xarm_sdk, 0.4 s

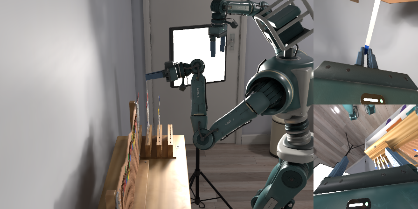R 352 -6 427, 0 0 -100, 0 100 0, 110. L 523 352 381, 87 47 -17, -47 88 0, 10. Base. Camera -302 1728 849, 47 -81 -35, -87 -49 -3
right.set_servo_cartesian([352.5, -5.6, 426.8, 179.9, 0.0, 179.9])
right.set_gripper_position(850)
left.set_servo_cartesian([523.2, 351.9, 381.2, 179.3, 80.1, -152.4])
left.set_gripper_position(76)
base.move(0.0, 0.0, 0.0)

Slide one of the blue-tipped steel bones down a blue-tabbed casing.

right.set_servo_cartesian([352.5, -5.8, 427.1, 179.9, 0.0, 179.9])
left.set_servo_cartesian([519.4, 422.0, 430.8, 179.3, 80.2, -152.3])
left.set_gripper_position(0)
base.move(0.1, 0.0, 0.0)
